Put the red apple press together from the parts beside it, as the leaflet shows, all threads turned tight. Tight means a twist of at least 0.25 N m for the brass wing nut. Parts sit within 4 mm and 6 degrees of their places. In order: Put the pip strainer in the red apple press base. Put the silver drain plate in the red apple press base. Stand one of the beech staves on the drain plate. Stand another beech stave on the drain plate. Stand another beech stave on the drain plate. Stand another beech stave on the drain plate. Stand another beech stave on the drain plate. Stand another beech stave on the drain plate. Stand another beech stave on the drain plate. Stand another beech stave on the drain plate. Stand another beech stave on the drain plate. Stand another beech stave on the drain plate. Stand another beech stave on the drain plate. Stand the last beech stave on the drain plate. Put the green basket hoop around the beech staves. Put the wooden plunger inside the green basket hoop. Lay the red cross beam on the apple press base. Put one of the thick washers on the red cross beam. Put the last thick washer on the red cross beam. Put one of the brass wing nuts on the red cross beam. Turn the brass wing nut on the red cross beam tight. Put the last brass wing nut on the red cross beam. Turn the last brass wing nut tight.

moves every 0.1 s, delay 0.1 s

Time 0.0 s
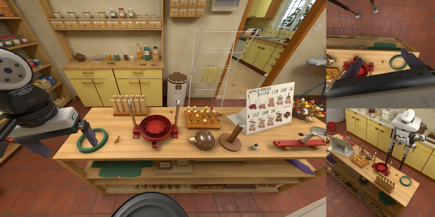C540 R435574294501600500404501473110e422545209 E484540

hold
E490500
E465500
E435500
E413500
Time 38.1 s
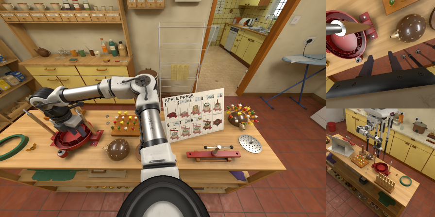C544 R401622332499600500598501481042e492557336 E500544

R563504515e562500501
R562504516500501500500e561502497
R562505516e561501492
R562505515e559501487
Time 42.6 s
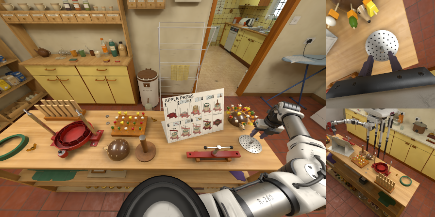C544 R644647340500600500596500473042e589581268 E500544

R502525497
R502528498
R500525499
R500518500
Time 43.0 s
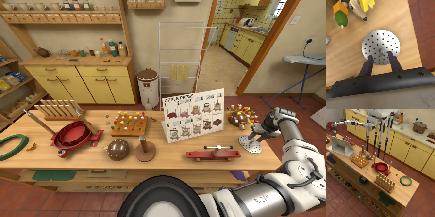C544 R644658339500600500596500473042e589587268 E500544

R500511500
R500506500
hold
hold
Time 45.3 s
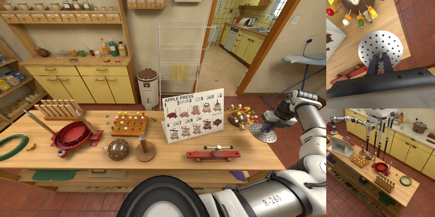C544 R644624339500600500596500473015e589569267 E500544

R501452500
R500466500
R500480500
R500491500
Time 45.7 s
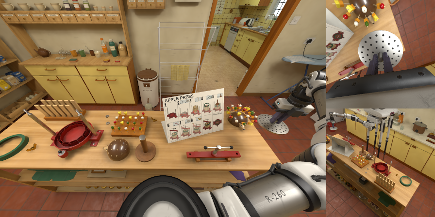C544 R644608339500600500596500473015e587562269 E500544

R500495500
hold
hold
hold
hold
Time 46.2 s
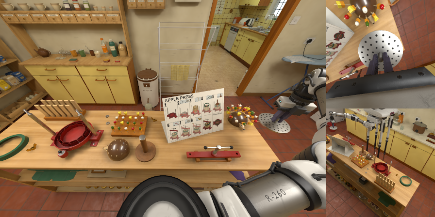C544 R644607339500600500596500473015e587561270 E500544

R500499500 B500502500
B500504500
B500507500
B500509500
R500499500 B500511500
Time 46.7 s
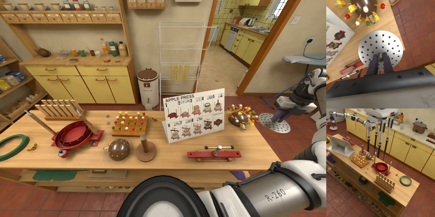C544 R644607339500600500596500473015e586561270 E500544

B500513500
B500516500
B500518499
B500520499
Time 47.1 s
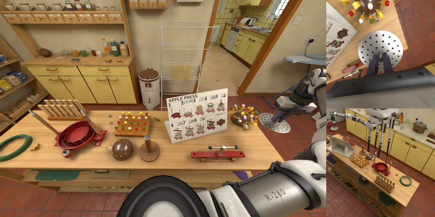C544 R644607339500600500596500473015e586561270 E500544

B500522500
B500524500
B500525500
B500527500
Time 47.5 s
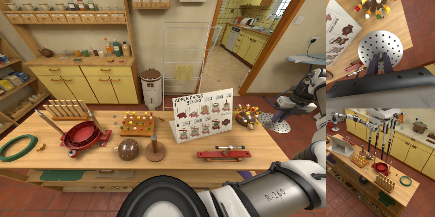C544 R644607339500600500596500473015e586561270 E500544

B500529500
B500531499
B500533499
B499535499
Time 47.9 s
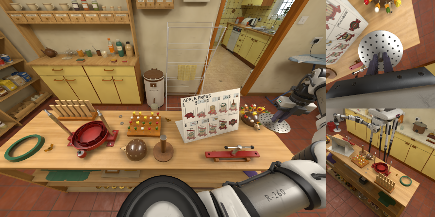C544 R644607339500600500596500473015e585561270 E500544

B499536500
B500537500
B500538500
B500539499
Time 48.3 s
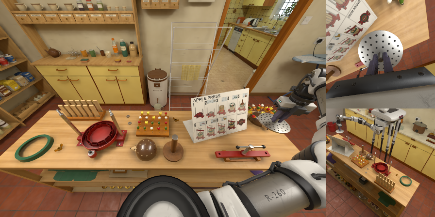C544 R644607339500600500596500473015e585561270 E500544

B500541499
B500542499
B500543500
B500543500
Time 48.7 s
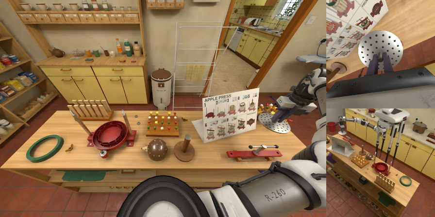C544 R644607339500600500596500473015e585561270 E500544

B500544499
B500545499
B499546499
B499546500
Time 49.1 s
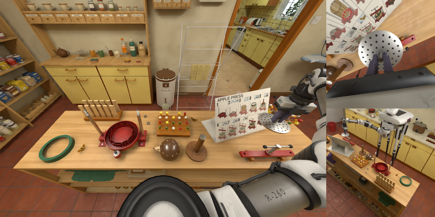C544 R644607339500600500596500473015e584561270 E500544

B500546500
B500546499
B500546499
B500546499
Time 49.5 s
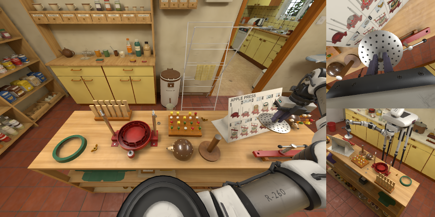C544 R644607339500600500596500473015e584561270 E500544

B500546500
B500545500
B500545499
B500545499
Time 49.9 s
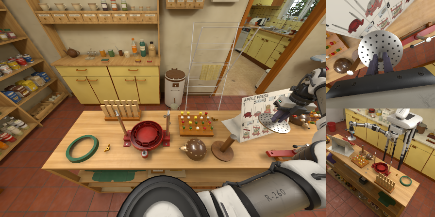C544 R644607339500600500596500473015e585561270 E500544

B499544499
B499543500
B500542500
B500542499
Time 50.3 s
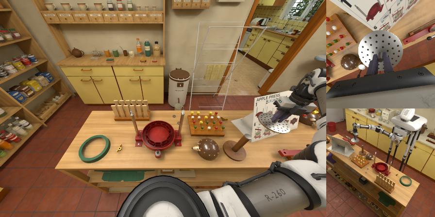C544 R644607339500600500596500473015e585561270 E500544

B500541499
B500539500
B500538500
B500537499
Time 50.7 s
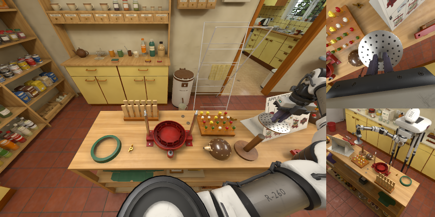C544 R644607339500600500596500473015e585561270 E500544

B500535499
B500533500
B500532500
B500531500
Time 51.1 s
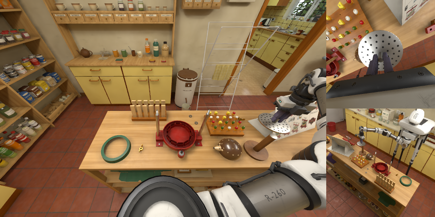C544 R644607339500600500596500473015e585561270 E500544

B499529499
B499527499
B500525500
B500523500
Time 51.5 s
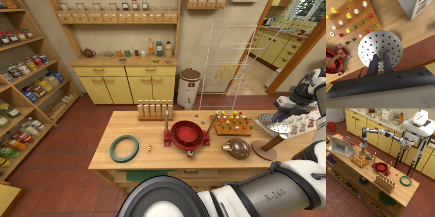C544 R644607339500600500596500473015e586561270 E500544

B500521500
B500519500
B500517500
B500515499
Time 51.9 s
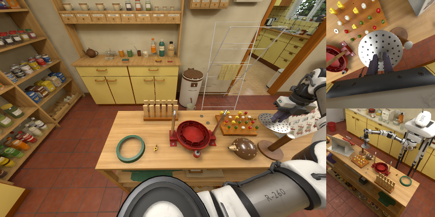C544 R644607339500600500596500473015e586561270 E500544

B500512499
B500510500
B500508500
B500506500
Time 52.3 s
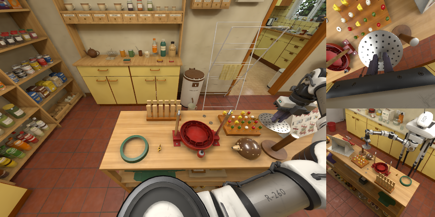C544 R644607339500600500596500473015e587561270 E500544

B500504500
hold
hold
hold
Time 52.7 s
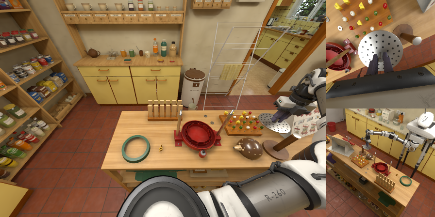C544 R644607339500600500596500473015e587561270 E500544

R493501496
R484503492500499500500
R471507486500498500500
R459510481500498501500
